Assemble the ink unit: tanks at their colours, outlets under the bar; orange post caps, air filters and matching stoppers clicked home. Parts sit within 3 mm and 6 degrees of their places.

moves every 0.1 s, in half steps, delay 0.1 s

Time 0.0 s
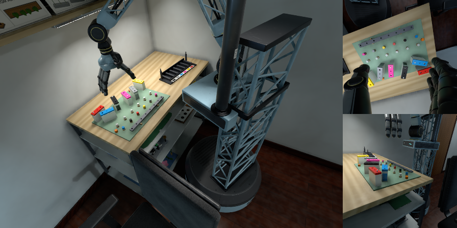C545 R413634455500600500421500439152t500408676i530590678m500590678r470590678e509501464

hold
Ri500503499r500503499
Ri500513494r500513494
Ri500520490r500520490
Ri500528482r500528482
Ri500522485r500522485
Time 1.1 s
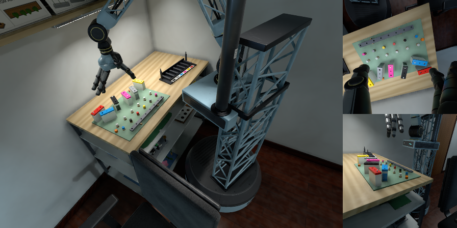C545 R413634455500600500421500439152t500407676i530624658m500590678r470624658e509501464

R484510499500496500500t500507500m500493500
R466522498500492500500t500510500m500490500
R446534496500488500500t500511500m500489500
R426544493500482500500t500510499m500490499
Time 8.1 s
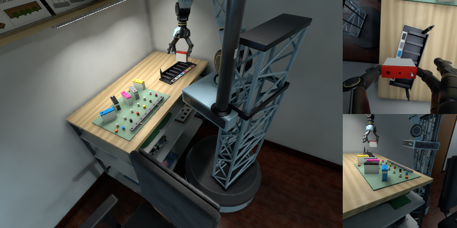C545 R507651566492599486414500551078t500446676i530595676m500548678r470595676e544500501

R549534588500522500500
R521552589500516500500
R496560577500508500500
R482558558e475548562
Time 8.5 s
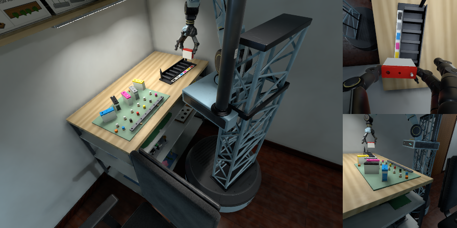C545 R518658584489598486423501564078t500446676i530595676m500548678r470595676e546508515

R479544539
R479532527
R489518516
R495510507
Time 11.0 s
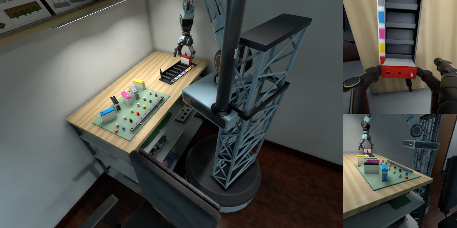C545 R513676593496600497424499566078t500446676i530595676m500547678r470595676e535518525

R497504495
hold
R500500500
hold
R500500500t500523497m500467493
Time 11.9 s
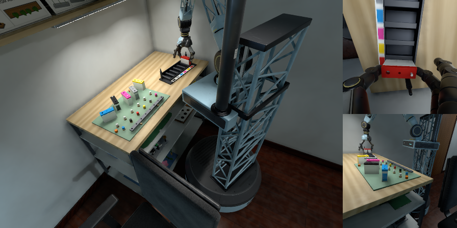C545 R512677593499600501424499566081t500444676i530595676m500549678r470595676e531517523

Rm500500499
Rt500497501i500502499m500502500r500502499
Rt500496501m500503500
hold
R500498500t500488499i500529482m500509500r500529482
R500488500500496500500t500493499
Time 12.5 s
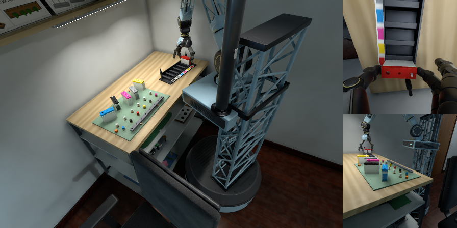C545 R512678593499600501424499566089t500440677i530597675m500552678r470597675e531517523

R498472498500490500500t500498499m500506500
R494448491500476500500
R481432480500464500500t500504500
R459440458500450500500t500497500i500500499m500495500r500500499
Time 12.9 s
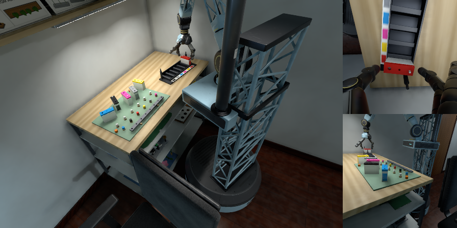C545 R511670591499600501417499556100t500435676i530624657m500559678r470624657e533514520

R438462438500440500500t500507500i500497503m500482499r500497503
R426484426500438498500t500502500i500501499m500501500r500501499
R423494421498440498500i500501499r500501499
R423500419498442500500
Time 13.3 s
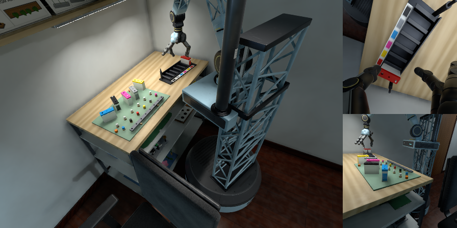C545 R498663578499600501401499517090t500438676i530624658m500552678r470624658e535508510

R423502421498442502500i500503497r500503497
R423502419500442500500
R421500421500442500500
R421502419498442500500
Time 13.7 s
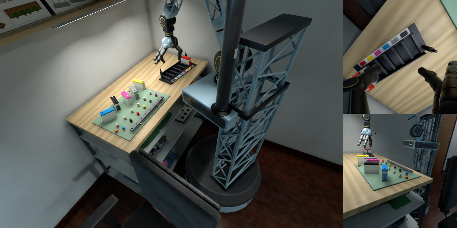C545 R482663562500600501404500474098t500438676i530622659m500559678r470622659e531506505

R423502421498442500500
R425502421500442502500
R423500421500442502500
R425500421498444500500
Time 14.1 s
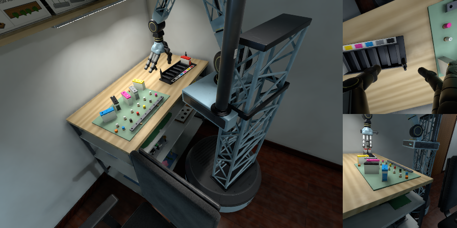C545 R466663545500600500423500436098t500438676i530623659m500559678r470623659e527505502

R423502419498442500500
R423502421500442502500
R423500421500442502500
R423500421500442500500e461512491
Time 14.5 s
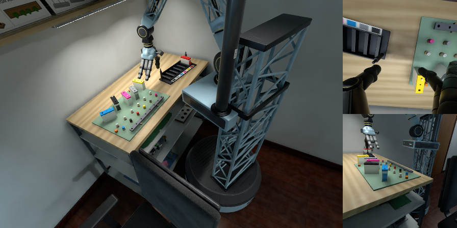C545 R450664528500600500457500410098t500438676i530623659m500559678r470623659e521507500

R423502419500442500500e459514493
R423500419500442502500e460516497
R423500421500442502500e459520501
R423502421498442500500e455524500
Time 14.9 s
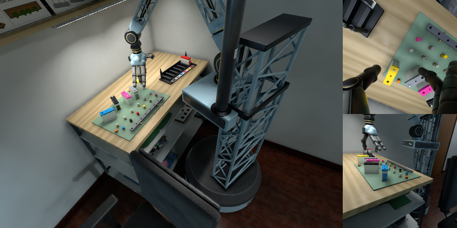C545 R433664511500600500499500400098t500438676i530623659m500559678r470623659e512510499

R423502421500442500500e453526500
R423502421500442502500e453528500
R427504422500444502500
R435512431500452502500
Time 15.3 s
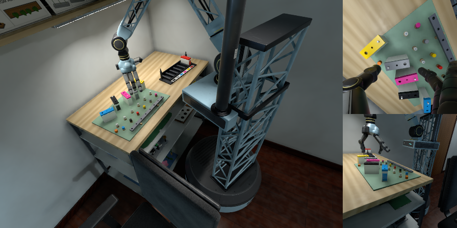C545 R417664495501600500541500409098t500438676i530623659m500559678r470623659e502515499

R449520446500462500500
R466524465500474502500
R481524480500486502500
R492518490500494502500
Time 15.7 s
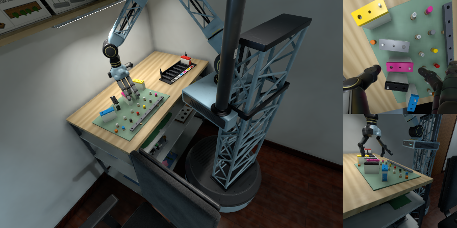C545 R407669485501600500563500422098t500438676i530623659m500559678r470623659e493522499

R496510497
R500504500
hold
hold
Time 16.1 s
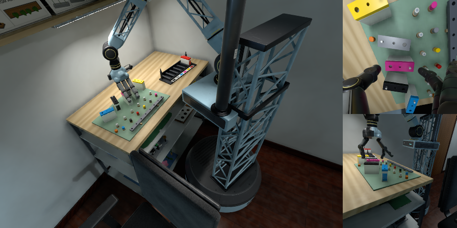C545 R406671484500600500564500423098t500438676i530623659m500559678r470623659e491524499

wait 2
R500506500
R500514500
R502526500500498500500
R502532500t500503500i500502498m500498500r500502498
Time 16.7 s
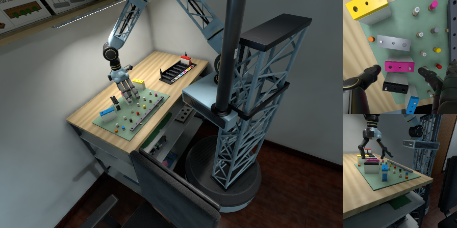C545 R406672484500600500564500423098t500438676i530623659m500559678r470623659e490524499

R500528498t500506500m500495500
R500518498t500510500m500492500
R500510500t500500499m500499500
Rt500506500i500501499m500490500r500501499
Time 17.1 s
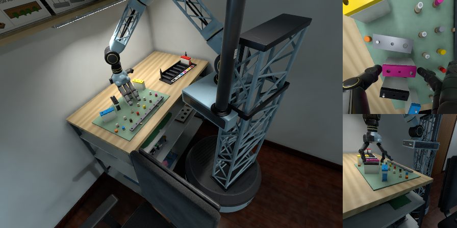C545 R407678483500600500564500423089t500443676i530622659m500555678r470622659e487527500

R500500500t500514499i500498502m500476497r500498502
Rt500527497i500495504m500460492r500495504
Rt500528496i500492506m500461491r500492506
Ri500491506m500464492r500492506
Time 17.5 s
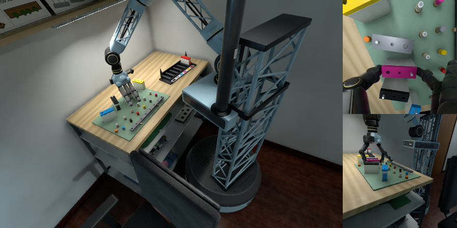C545 R407678484500600500564500423079t500446676i530619662m500548678r470619662e487527500

R500496500t500521497i500492506m500471494r500492506
R500486500500504500500t500518498i500492505m500476496r500492505
R502470500500510500500t500516498i500492505m500479497r500493504
R502440502500520500500t500514499i500495503m500481498
